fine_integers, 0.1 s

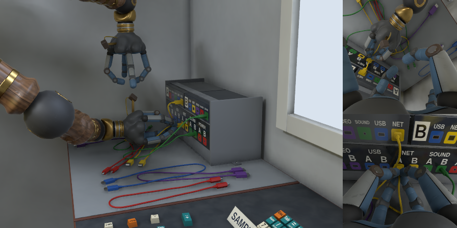R 814 148 864, 100 0 -6, -4 -74 -67, 1, tips 0 -12 177, 12 0 178, -1 8 178, -11 -1 178. L 674 207 1020, 0 0 -100, -100 7 0, 22, tips 0 21 163, 146 0 157, 0 -21 163, -145 0 158. Base. Camera 460 -1056 1209, 27 93 -23, 96 -29 -3
81396,14848,86378,-18487,7153,-17427,104,0,-1249,17697,1151,-36,17771,-55,815,17785,-1067,-68,17848,67381,20665,102037,21390,-22947,35,2231,0,2127,16263,14613,-20,15726,-37,-2065,16252,-14548,28,15795,0,0,0

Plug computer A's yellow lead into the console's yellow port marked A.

82761,14661,86418,-18475,7162,-17429,0,0,297,16716,-1541,-37,15882,-48,-1877,15882,1833,31,15848,67414,20664,102007,21385,-22943,30,2241,0,2133,16257,14621,-20,15718,-29,-2040,16277,-14555,29,15787,-21,-2,0
